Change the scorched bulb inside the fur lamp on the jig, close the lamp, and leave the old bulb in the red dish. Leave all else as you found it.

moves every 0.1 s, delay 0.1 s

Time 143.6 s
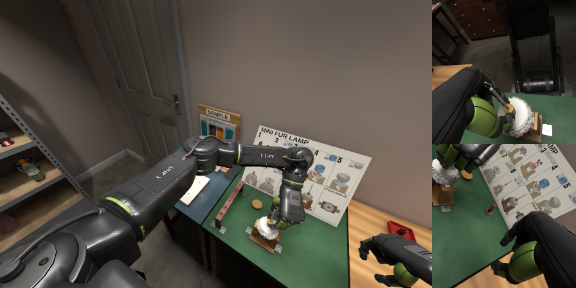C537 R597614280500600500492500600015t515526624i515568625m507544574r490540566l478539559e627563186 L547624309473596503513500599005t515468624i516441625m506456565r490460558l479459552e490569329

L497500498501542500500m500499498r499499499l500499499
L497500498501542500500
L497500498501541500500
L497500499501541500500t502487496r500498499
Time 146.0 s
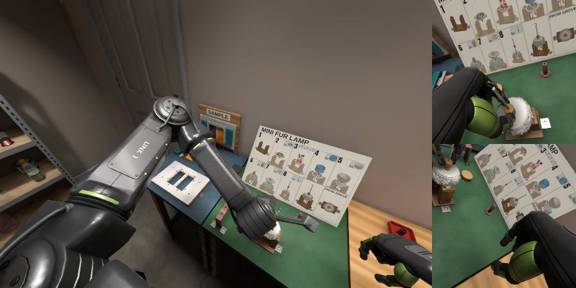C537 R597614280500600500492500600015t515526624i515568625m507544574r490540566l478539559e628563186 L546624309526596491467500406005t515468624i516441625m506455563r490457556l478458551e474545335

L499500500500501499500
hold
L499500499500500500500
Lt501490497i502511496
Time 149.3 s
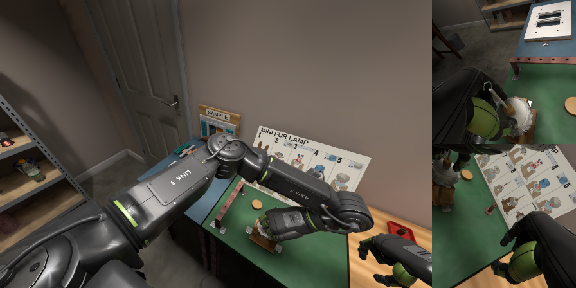C537 R596615280500600500492500600015t515526624i515568625m507544574r490540566l478539559e627564186 L546624309496596528599501512019t515477625i515429625m507457574r490460566l479461559e505561320

L500499501500453499500
L499499502500452500500
L500499503500452500500
L500499503500452499500
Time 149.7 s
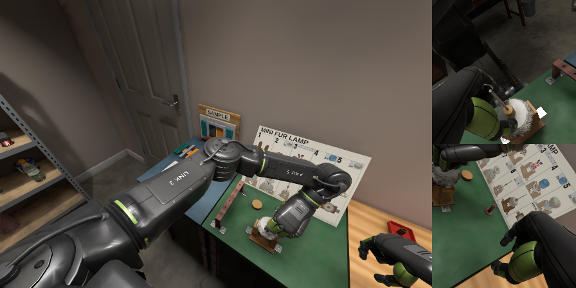C537 R596614280500600500492500600015t515526624i515568625m507544574r490540566l478539559e627564186 L546624309479596518565500576019t515477625i515429625m507457574r490460566l479461559e503565321

L499499502500452499500
L498499502500452500500
L498499503500452500500
L498499503500453499500
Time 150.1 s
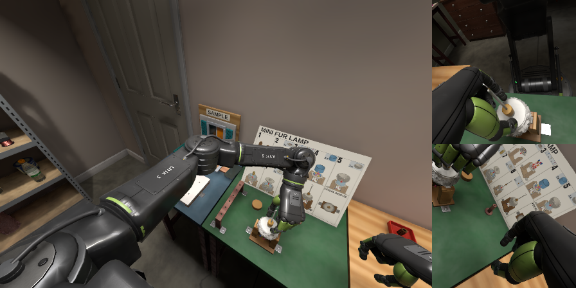C537 R597614280500600500492500600015t515526624i515568625m507544574r490540566l478539559e627563186 L546624309472596500498500600019t515477625i515429625m507457574r490460566l479461559e491568329

L498499502500454499500
L497499502500455500500
L497499501500457500500
L497499501500462499500
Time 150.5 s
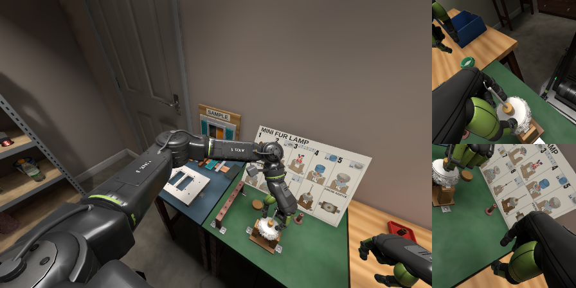C537 R597614280500600500492500600015t515526624i515568625m507544574r490540566l478539559e628563185 L546624309479596482434499575019t515477625i515429625m507457574r490460566l479461559e470569336

L498499501500469499500
L498499500500478500500
L498499499500487500500
L499499500500494500500
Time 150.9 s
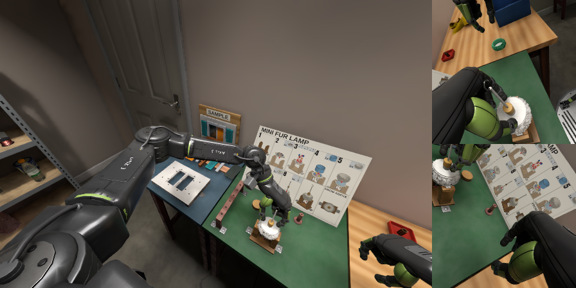C537 R597614280500600500492500600015t515526624i515568625m507544574r490540566l478539559e628563186 L546624309488596475409500542019t515477625i515429625m507457574r490460566l479461559e457567338

hold
hold
hold
L499499499t500494500i500505500
L499499498500500499500
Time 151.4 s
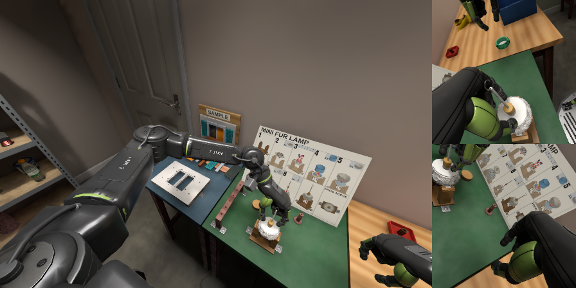C537 R597614280500600500492500600015t515526624i515568625m507544574r490540566l478539559e628563186 L546624309489596475408500539019t515477625i515429625m507457574r490460566l479461559e455566338

Lt500494500i500505500
Lt500494500i500505500
Lt500495500i500505500
Lt500495500i500505500
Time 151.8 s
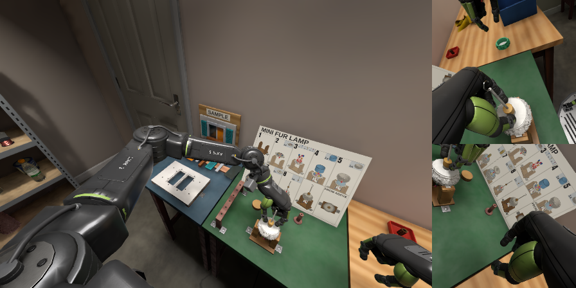C537 R597614280500600500492500600015t515526624i515568625m507544574r490540566l478539559e628563186 L547624309490596475408500539008t515469625i515435626m507457574r490460566l479461559e455566338

L498500500t500494500i501506500
L498501500500501500500t500497499i500502499
L499501499500503500500t500493497i501507497m500500499r500500499
L499501499500507500500t501488495i502513495m500500497r500500497l500500498
